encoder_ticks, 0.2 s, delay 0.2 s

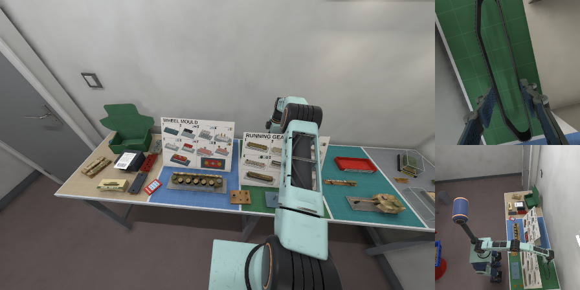R joints 10 67 -1 50 0 63 79, 688 -123 81, -1 -1 -100, -100 -1 1, 48. Torso joints 410. Base. Head 6 46. Camera 1 143 747, 69 7 -72, 10 -100 0
2162,2812,2039,2622,2050,2761,2946,48,410,0,0,2048,2113,2570

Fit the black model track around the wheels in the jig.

2159,2711,2033,2603,2055,2878,2943,38,410,0,0,2048,2113,2569
